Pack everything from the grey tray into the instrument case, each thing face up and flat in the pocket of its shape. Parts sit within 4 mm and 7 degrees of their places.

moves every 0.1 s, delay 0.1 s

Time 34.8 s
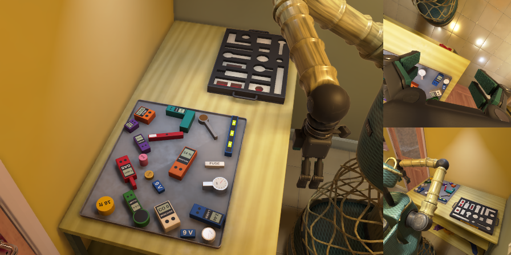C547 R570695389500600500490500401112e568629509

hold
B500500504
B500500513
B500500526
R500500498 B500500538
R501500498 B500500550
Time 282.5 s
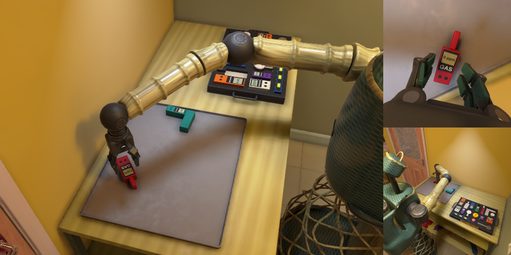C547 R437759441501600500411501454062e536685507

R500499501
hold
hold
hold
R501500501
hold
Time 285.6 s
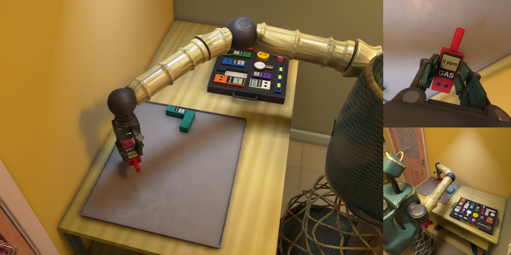C547 R444749449500600500408500460045e539678519

R529490535499518499500
R529494536500519499500
R529496536500520499500
R530499536500520499500
R530499537500520499500
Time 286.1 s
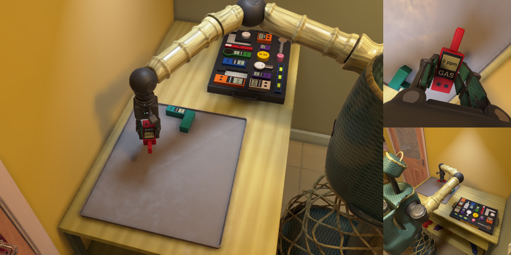C547 R459745468500600499400500493045e549669544

R530500537500520499500
R530500536500520499500
R530500536500520499500
R529500537500520499500
R529500537500520499500
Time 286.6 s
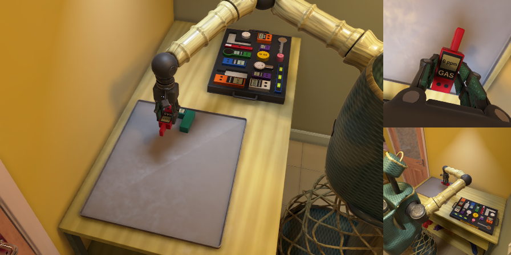C547 R475745488500600500404500529045e562664564

R530499537500520499500e531497534
R530499536500520500500e532498533
R529500536500519500500e532497530
R529500536500519499500e533495528
R529499536500520499500
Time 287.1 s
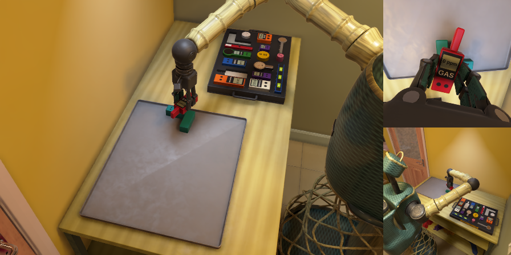C547 R491745508500600499421500562045e579661582

R529499536500520499500
R529500536500519499500
R529500536500519499500
R529499536500519500500
R529499536501519500500
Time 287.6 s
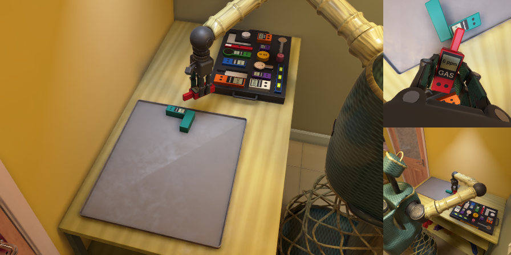C547 R507746528500600499449501586045e599659596

R529499535501520499500e539503520
R529500535500520499500
R529500536500519499500
R529499536500519500500
R530500535501519500500
